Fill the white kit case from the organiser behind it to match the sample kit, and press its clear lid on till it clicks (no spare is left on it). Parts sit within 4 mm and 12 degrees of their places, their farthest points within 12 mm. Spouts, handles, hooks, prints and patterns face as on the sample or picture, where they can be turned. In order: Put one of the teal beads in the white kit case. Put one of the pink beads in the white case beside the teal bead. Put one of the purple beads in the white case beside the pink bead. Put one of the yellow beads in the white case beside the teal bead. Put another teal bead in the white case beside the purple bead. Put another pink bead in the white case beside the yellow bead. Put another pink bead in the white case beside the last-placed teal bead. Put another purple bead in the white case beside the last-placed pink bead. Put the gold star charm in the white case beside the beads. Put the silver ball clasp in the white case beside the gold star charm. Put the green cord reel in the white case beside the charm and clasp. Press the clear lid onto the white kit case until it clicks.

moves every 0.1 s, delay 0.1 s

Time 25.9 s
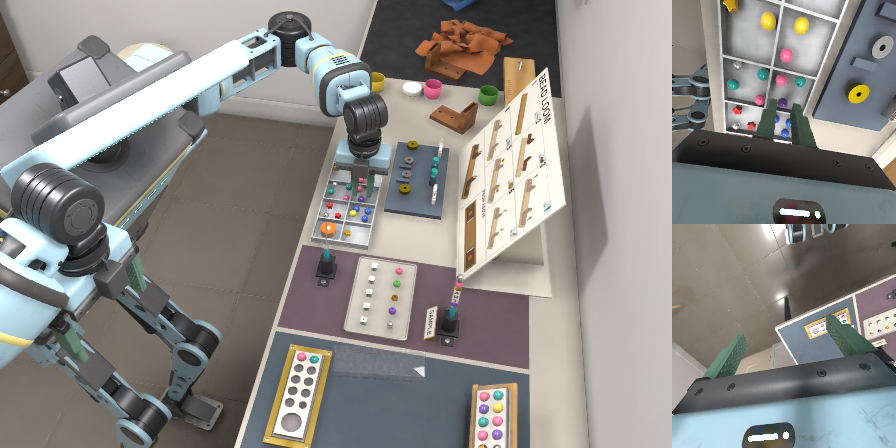C547 R424675370501600501541499591110e382658318 L512751507500600501598500482020e470694571

L500503500
L499506500
L499510500
L500511500
L500507500
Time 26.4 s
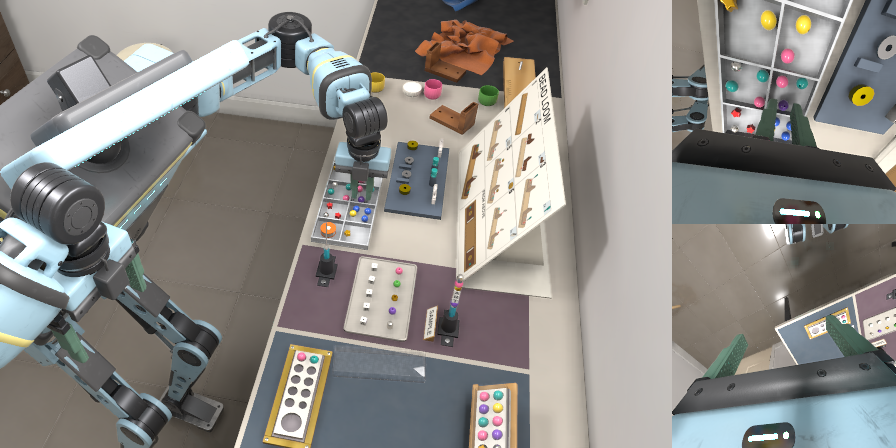C547 R424675370501600501541499591110e382658318 L511754507500600501598500482020e470694571

hold
hold
L500500500500500500490
hold
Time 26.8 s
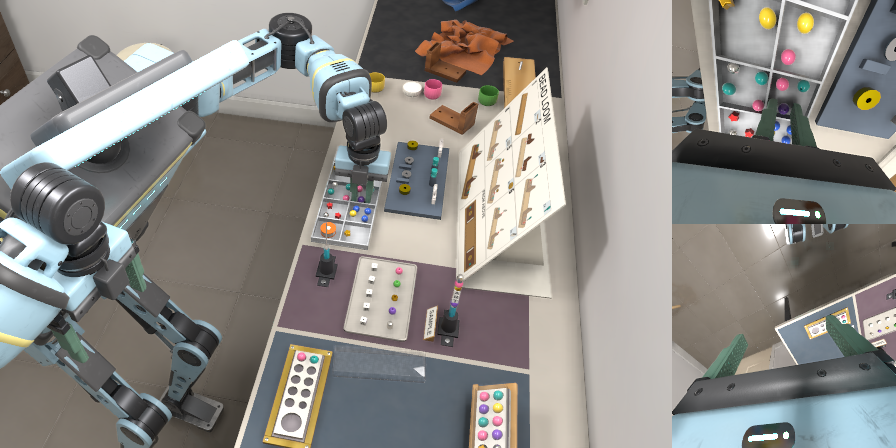C547 R424675370501600501541499591110e382658318 L511756507500600501598500482016e470695571

hold
hold
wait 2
L500491500e500494501
L500480499
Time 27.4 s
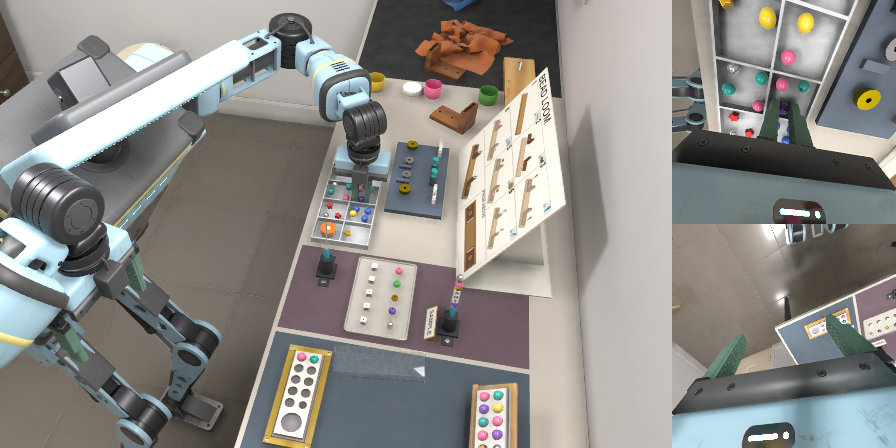C547 R424675370501600501541499591110e382658318 L511755507500600501598500482014e470695571

L500470497
L500464493
L502459481
L504459467
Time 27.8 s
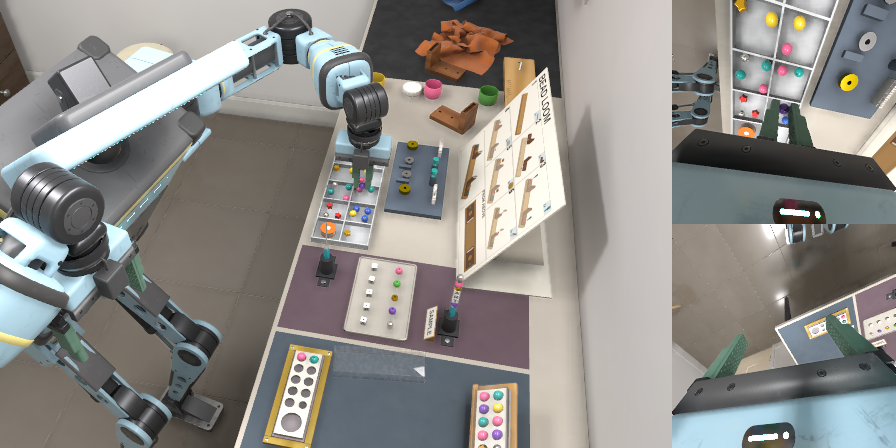C547 R424675370501600501541499591110e382658318 L512739503500600501598500482014e473691569

L505470454
L504483446e533490458
L503491442e531492454
L502495441e528495451
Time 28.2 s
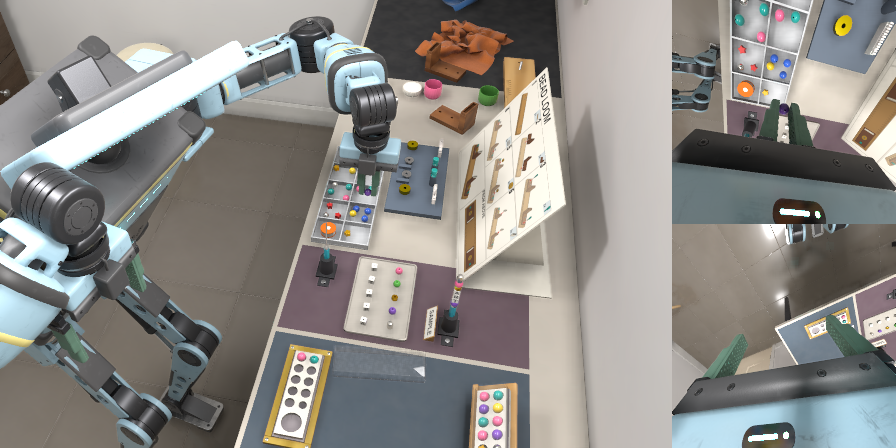C547 R424675370501600501541499591110e382658318 L514729480500600501598500483014e488687551

L497498441e523494452
L493500442
L488500442
L485501443
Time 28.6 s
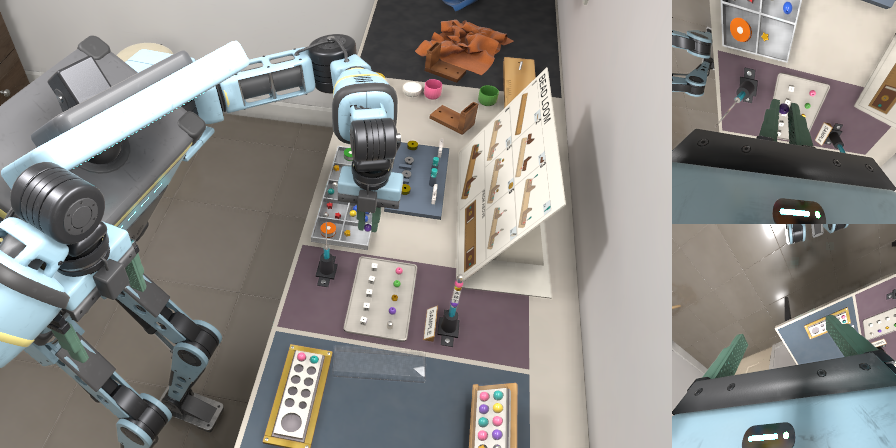C547 R424675370501600501541499591110e382658318 L512729454500600502598500483014e497685528

L482500444499501500500
L479500445e504495451
L476501447
L472501448
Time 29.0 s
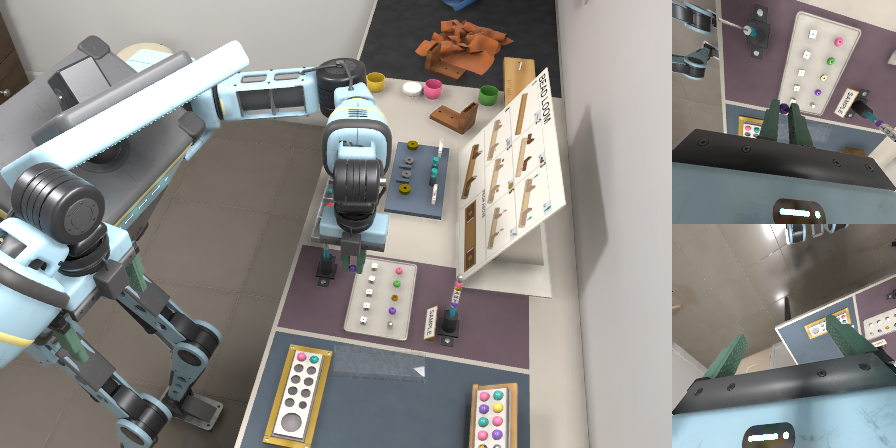C547 R424675370501600501541499591110e382658318 L503729430500600501598500482014e499683506

L467505451
L465508453
L466516456e490505458
L470525461e489509462
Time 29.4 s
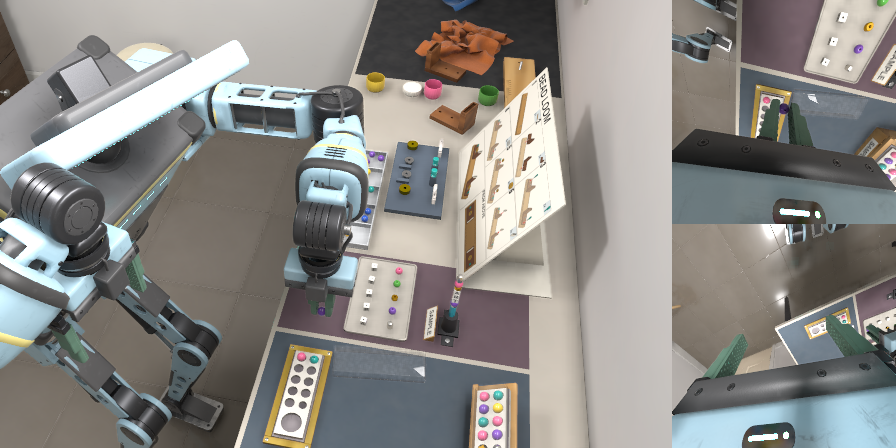C547 R424675370501600501541499591110e382658318 L491732411500600501598500482014e497684489

L478533472e491515472
L487537483e494519483
L494531492e498516495
L498522498
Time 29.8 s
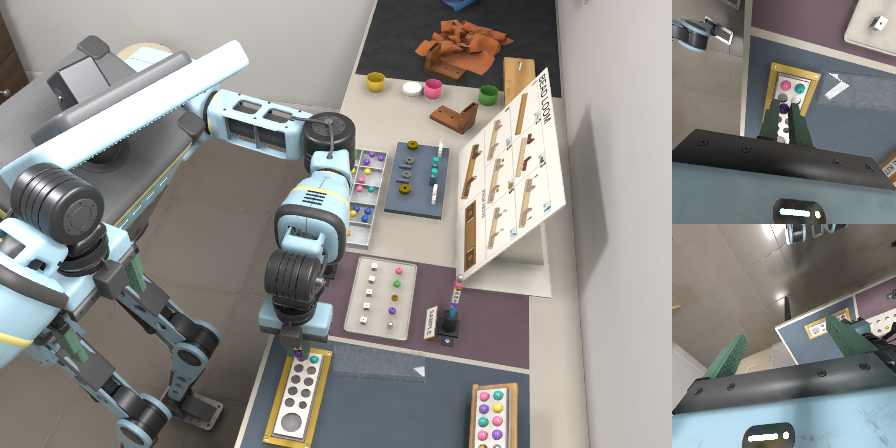C547 R424675370501600501541499591110e382658318 L482746400501600501598499482014e494690476

L500511500
hold
hold
hold
L500502500
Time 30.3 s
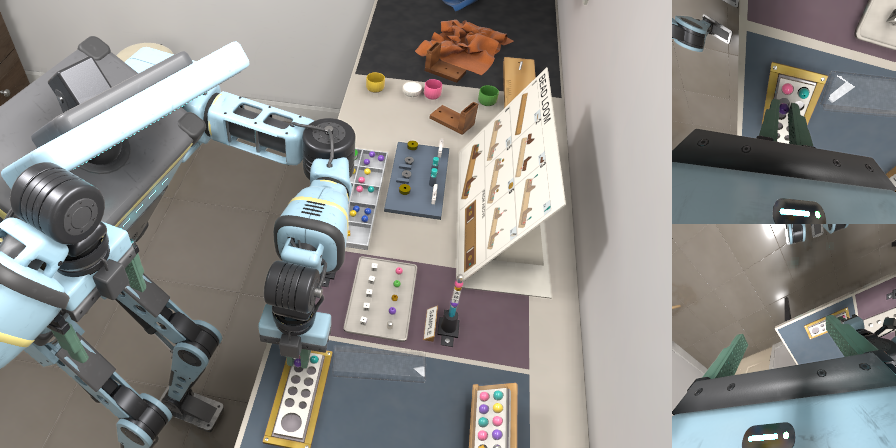C547 R424675370501600501541499591110e382659318 L482750400501600501598499482014e493693475

L501504500
L501508500
L500510500
L499507500
